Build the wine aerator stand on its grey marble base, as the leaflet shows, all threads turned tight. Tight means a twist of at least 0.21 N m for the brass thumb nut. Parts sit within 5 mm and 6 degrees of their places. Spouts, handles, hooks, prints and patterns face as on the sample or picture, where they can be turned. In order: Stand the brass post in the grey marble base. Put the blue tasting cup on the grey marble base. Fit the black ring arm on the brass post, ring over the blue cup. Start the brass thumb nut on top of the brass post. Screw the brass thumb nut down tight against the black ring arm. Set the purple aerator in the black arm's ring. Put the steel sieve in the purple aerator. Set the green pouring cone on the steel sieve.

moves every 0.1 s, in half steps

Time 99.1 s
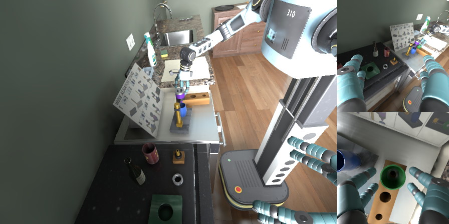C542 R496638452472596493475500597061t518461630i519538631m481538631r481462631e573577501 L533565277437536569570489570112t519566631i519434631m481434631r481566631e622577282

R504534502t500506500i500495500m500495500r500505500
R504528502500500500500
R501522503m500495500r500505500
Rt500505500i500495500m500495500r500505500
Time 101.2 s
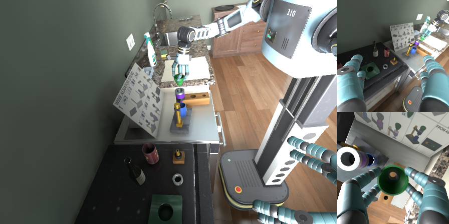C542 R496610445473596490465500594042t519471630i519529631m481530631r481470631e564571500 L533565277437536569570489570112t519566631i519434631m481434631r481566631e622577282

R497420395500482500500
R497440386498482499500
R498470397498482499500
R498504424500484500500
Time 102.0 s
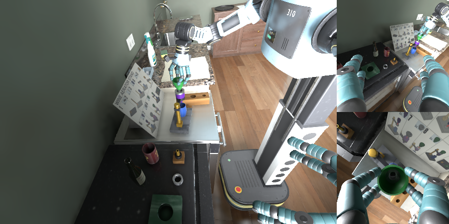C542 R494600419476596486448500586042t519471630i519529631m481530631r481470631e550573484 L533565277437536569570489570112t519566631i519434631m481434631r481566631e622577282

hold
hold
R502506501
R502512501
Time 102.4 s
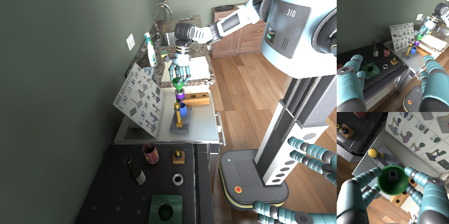C542 R494600418476596486448500586042t519471630i519529631m481530631r481470631e550573484 L533565276437536569570489570112t519566631i519434631m481434631r481566631e622577282

R504522502
R504528502
R504528502e506504505
R501522503
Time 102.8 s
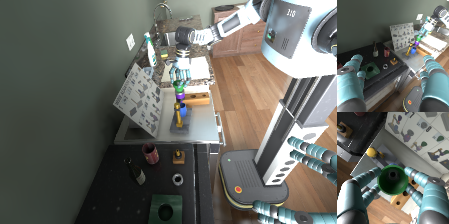C542 R495604418476596486448500586042t519471630i519529631m481530631r481470631e551574485 L533565276437536569570489570112t519566631i519434631m481434631r481566631e622577282

R501514503
Rt500507499i500488498m500487498r500512498
Rt500502499i500496499m500496499r500504499
Rt500499500i500501500m500501500r500499500
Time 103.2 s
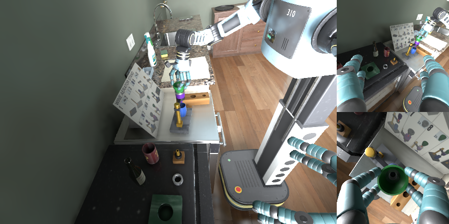C542 R494606418476596486448500586044t519470630i519530631m481531631r481469631e552574485 L533565276437536569570489570112t519566631i519434631m481434631r481566631e622577282

Rt500497500i500503500m500503500r500497500
Rt500495500i500505500m500505500r500495500
Rt500492500i500508500m500507500r500493500
hold
Ri500504500m500503500r500497500
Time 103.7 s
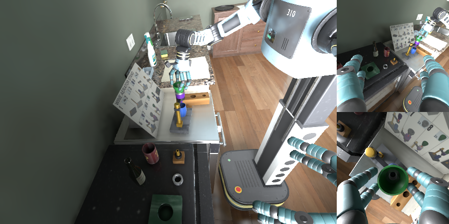C542 R494606418476596486448500586057t519463630i519537631m481537631r481463631e552574485 L533565276437536569570489570112t519566631i519434631m481434631r481566631e622577282

hold
hold
R504480502t500495500i500506500m500506500r500494500
R505460503t500493500i500508500m500508500r500492500
R521442508m500507500
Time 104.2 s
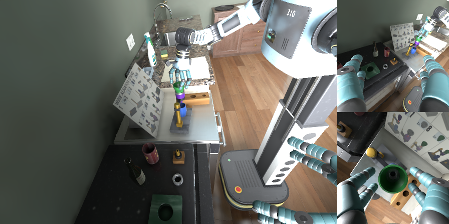C542 R495603418476596486448500586067t519458630i519542631m481542631r481459631e551573485 L533565276437536569570489570112t519566631i519434631m481434631r481566631e622577282

R538432513
R557430520e502474528
R568434521t500499501e505460540
R563448521e506454543
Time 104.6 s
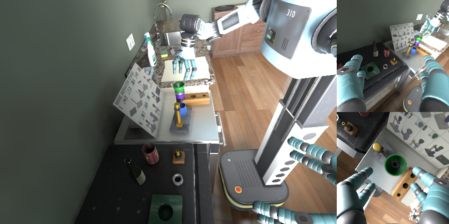C542 R502592421476596485448500586075t519455631i519545631m481545631r481455631e551569489 L533565276437536569570489570112t519566631i519434631m481434631r481566631e622577282

R551464518e507456537
R532480513501500498500e504472524
R517492506e501484512
Re499494502
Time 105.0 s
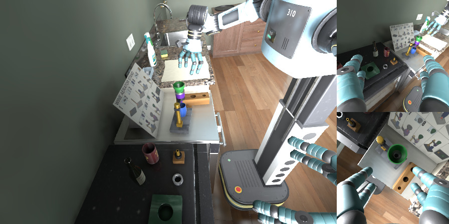C542 R509587423476596486448500586075t519454631i519546631m481545631r481455631e552564494 L533565276437536569570489570112t519566631i519434631m481434631r481566631e622577282

hold
hold
hold
hold
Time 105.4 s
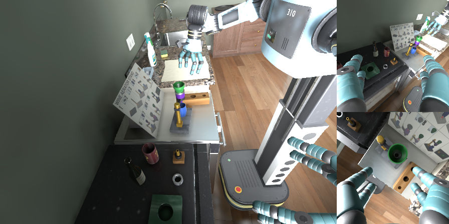C542 R509587423476596486448500586075t519454631i519546631m481545631r481455631e552563494 L533565276437536569570489570112t519566631i519434631m481434631r481566631e622577282

hold
R503500504
hold
hold
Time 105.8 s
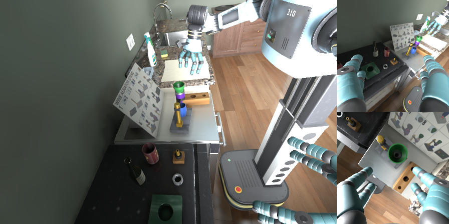C542 R509587423476596486448500586075t519454631i519546631m481545631r481455631e552563495 L533565276437536569570489570112t519566631i519434631m481434631r481566631e622577282

hold
hold
hold
hold
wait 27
done
